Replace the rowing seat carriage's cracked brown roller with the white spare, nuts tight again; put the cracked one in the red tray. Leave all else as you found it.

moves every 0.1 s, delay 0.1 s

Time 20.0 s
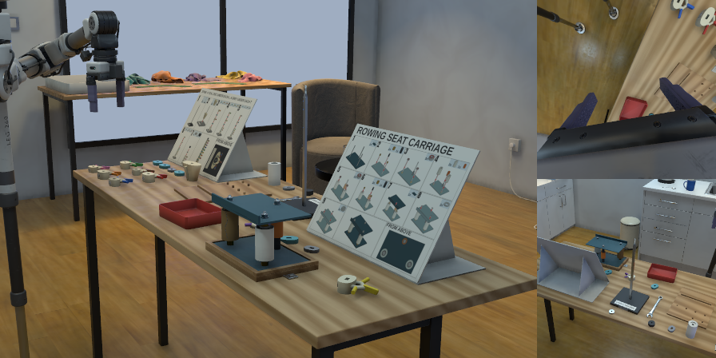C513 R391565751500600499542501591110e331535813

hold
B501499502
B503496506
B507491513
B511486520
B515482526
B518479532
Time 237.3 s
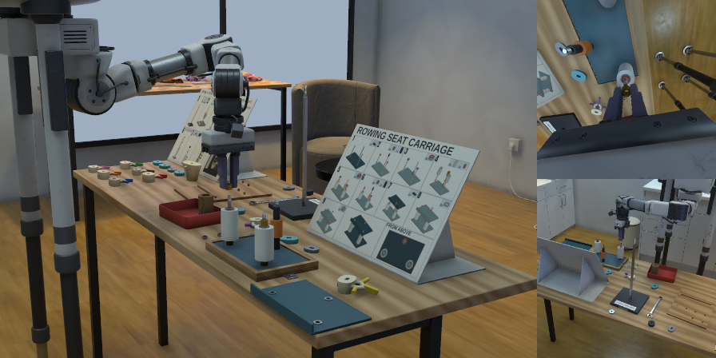C513 R480598649500600500413500450015e468527737

R500508500
R500506500
hold
R500502500
hold
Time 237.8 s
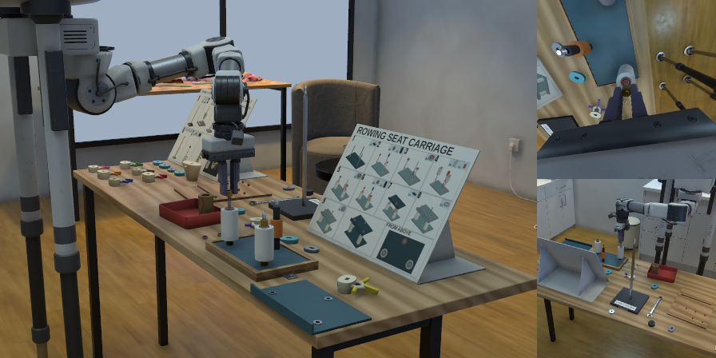C513 R481600649500600500413500450015e469528737

hold
hold
R499509499
R499517499
R499518499
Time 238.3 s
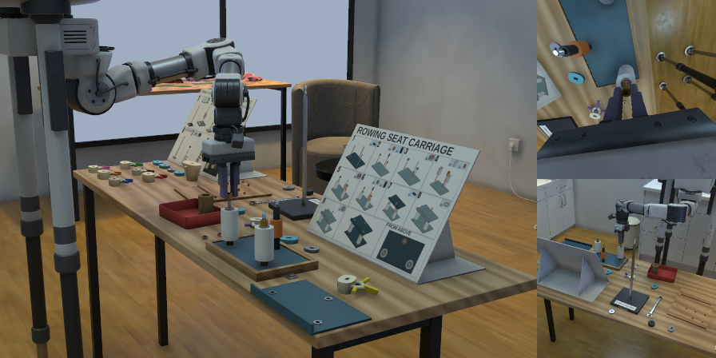C513 R481603649500600500414500450015e469529737

R499513499
hold
R499502499
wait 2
R499501499500500500512
hold
R499500499
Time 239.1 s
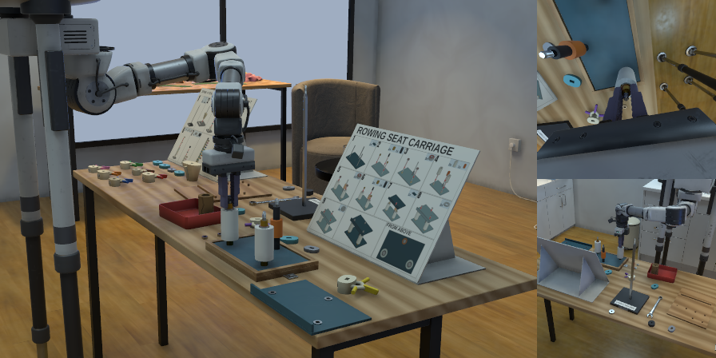C513 R481607649501600500414501450015e470531736

hold
hold
hold
R500493500
R500480500
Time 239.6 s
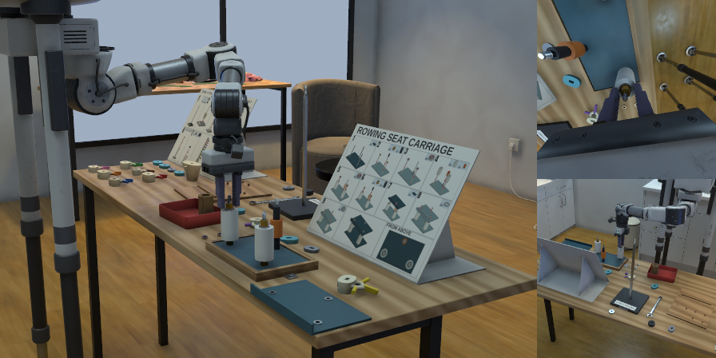C513 R480607649500600500414500450027e470531736

R503472492
R508471478
R512479464500500500503
R515490455
R516498450
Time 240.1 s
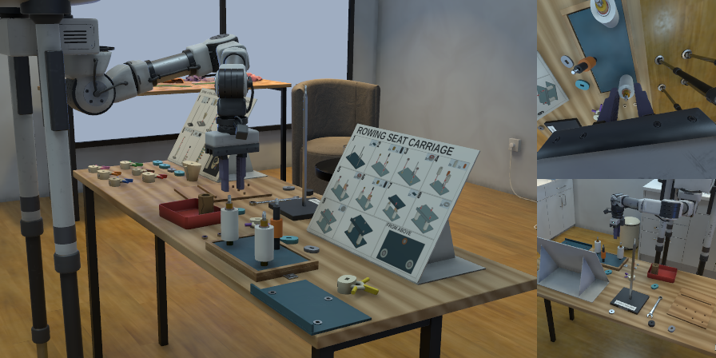C513 R484595638500600500413500450027e472526729

R516501449
R516501449500500500500
R517501449
R517501449500500500504
R517501449
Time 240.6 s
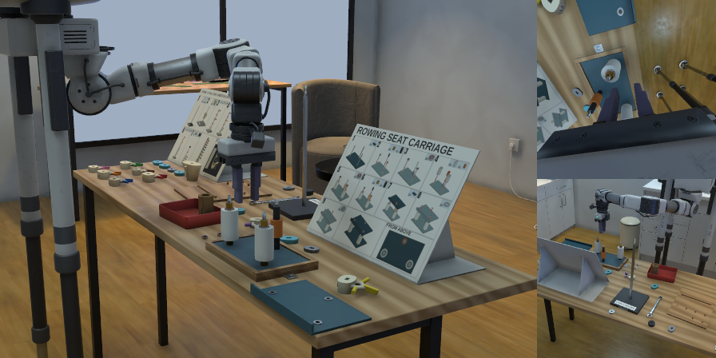C513 R494595608499600500413500450027e481529697

R517501449500500499505
R517501449
R517501449
R517501449
R517504449
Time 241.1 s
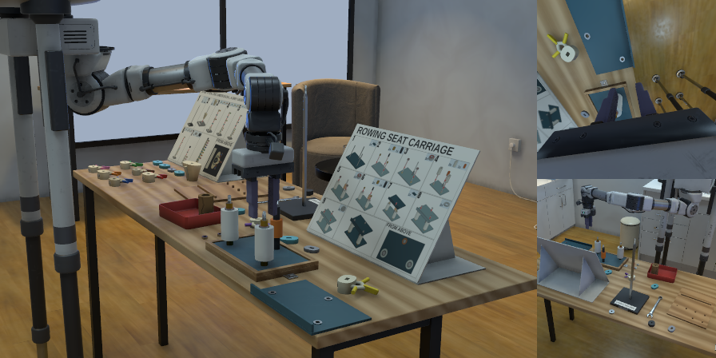C513 R502595581500600500413500450032e478533668

R517509449
R514521457500500499503
R511536468
R508547481
R504551491
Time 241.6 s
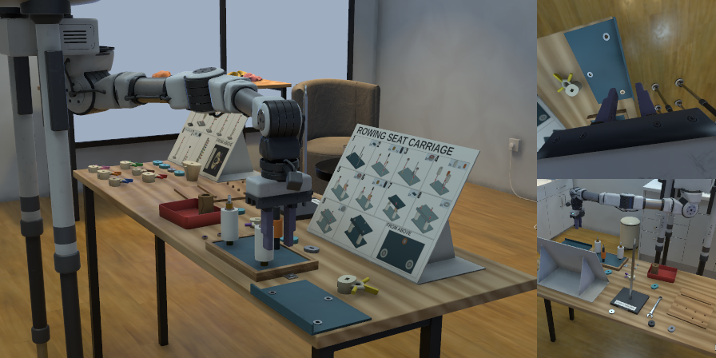C513 R508605562500600500413500450032e469541644

R502546498499500499503
R501535500
R501521501
R500509500500500500500
hold
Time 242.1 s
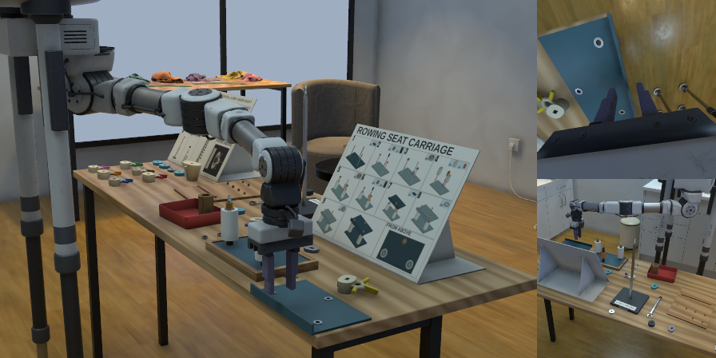C513 R509623561500600500414500450035e466552640

hold
hold
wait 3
R500508500500500500490
R499515499500500500489
R499517499
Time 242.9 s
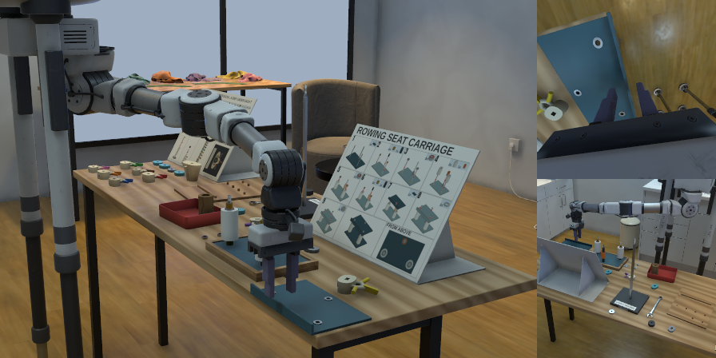C513 R509626561500600500414500450035e465554639

R500514500
R500513500
R500511500
R500507500
hold
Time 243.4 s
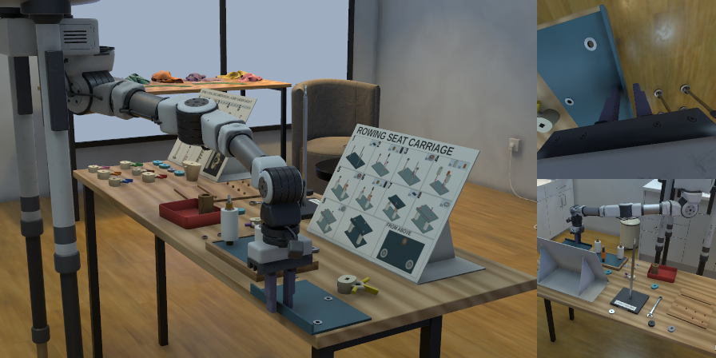C513 R509632561500600500414500450024e464557638

hold
R500500500500500500476
hold
hold
hold
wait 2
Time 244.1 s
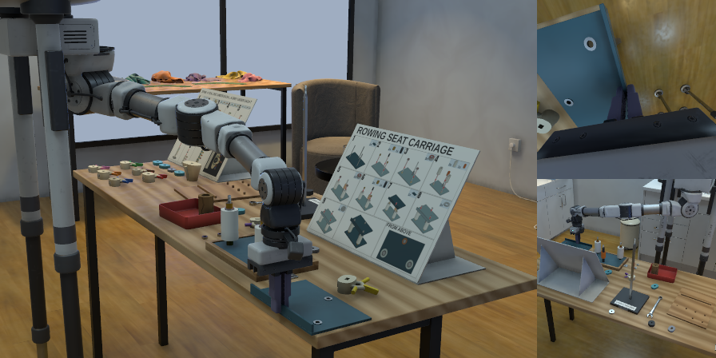C513 R509632561500600500414500450005e464558638

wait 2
R500496500501500499500
R500490500
R501476500
R501464500
R501454500
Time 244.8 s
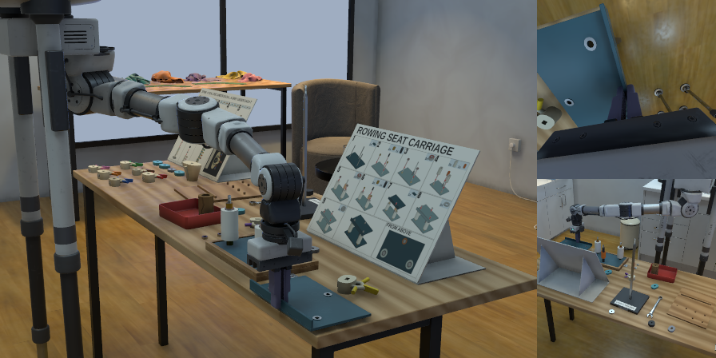C513 R509629561500600500414500450005e464555638

R500452501
R500452503501500499500
R498453506
R495457516
R491464526
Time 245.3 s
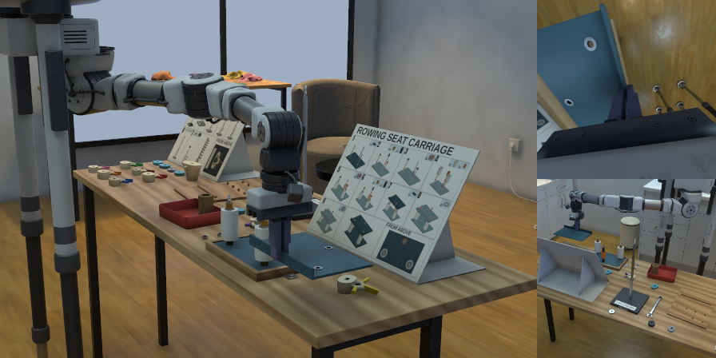C513 R508605562501600501414501450005e468543643

R488476536
R485486541
R484493544500500500500
R484497545
R484498545
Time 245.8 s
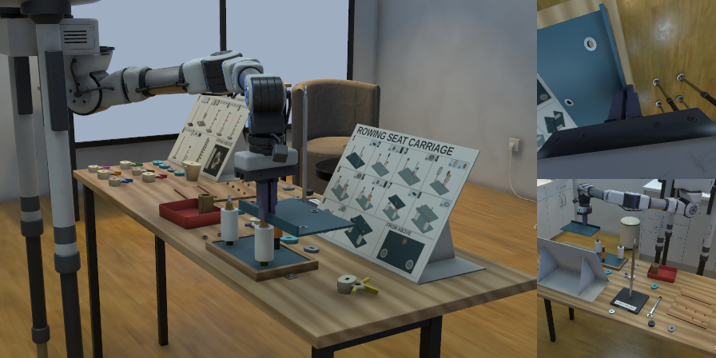C513 R502594580501600500414501450005e478532667

R484499545
R483499545
R483499545
R484499544
R484499544
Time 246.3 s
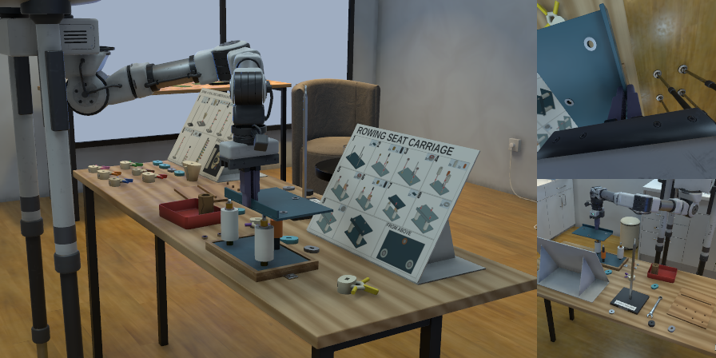C513 R493594604501600500414501450005e481528692

R484499544
R484499543
R488504533
R492508521
R496507509
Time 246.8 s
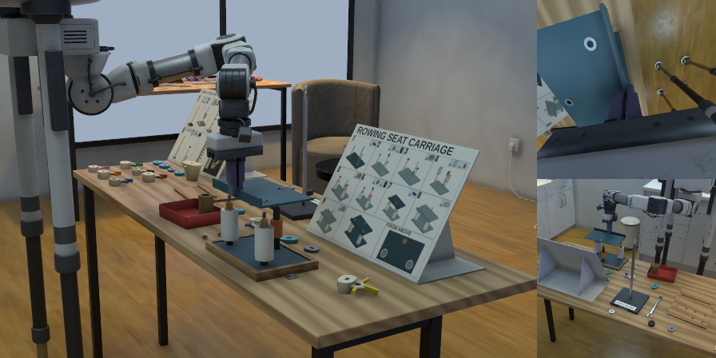C513 R485594625501600500414501450005e477525714

hold
hold
hold
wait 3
R500501500500500498500
R500504500
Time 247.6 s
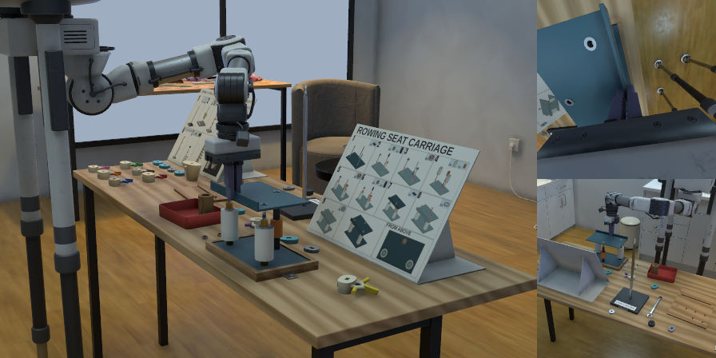C513 R484597628501600501414501450005e477526716

R500504500501500499500
R499503500
R499502500
R500501500
R500501500
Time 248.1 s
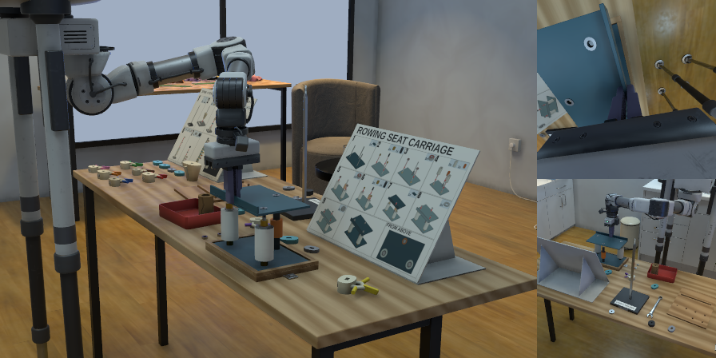C513 R484599628501600501414502450005e477527716

R500501500
hold
R500499500
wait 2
R500500500
hold
R500501500
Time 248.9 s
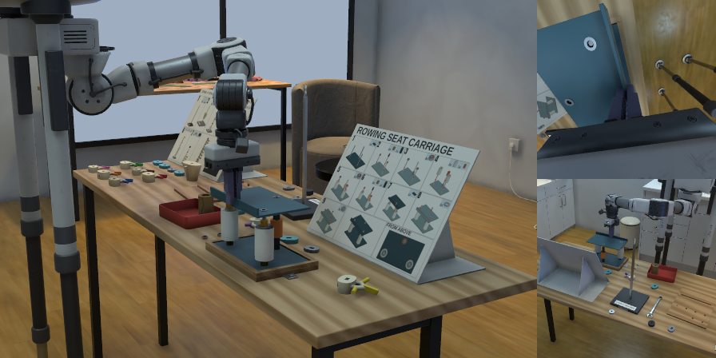C513 R484600628502600501414502450005e478528716

R500501500
R500502500
R500503500
R499503500
R499502501
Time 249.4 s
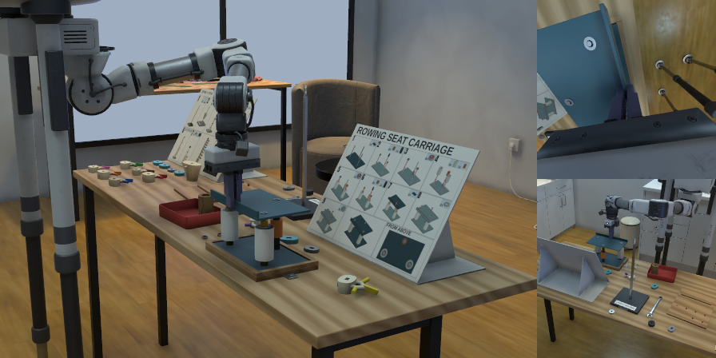C513 R484602628502600501414502450005e478528715

R499500500
R499500499
hold
R500500499
hold
hold
R500500500
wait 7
R499500501
R499500500
hold
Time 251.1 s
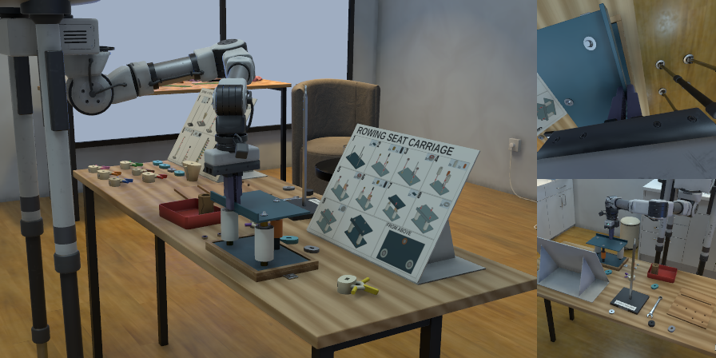C513 R484603628502600501414502450005e478529715

R499500499
R500500499
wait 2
R501500500
hold
R500500501
hold
R499499500
hold
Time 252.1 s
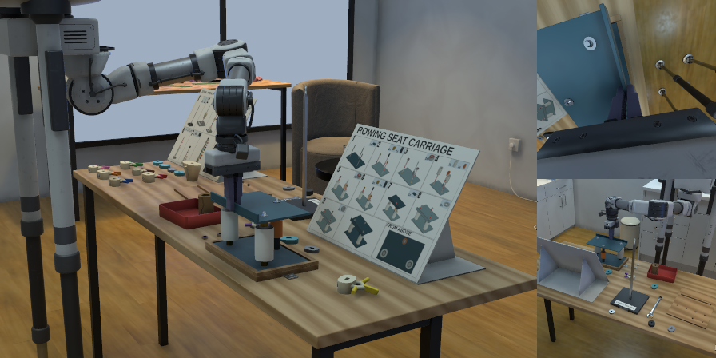C513 R484603628501600501414502450005e478529715

R500498499
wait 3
R499500500
R499502500
R499502500
hold
hold
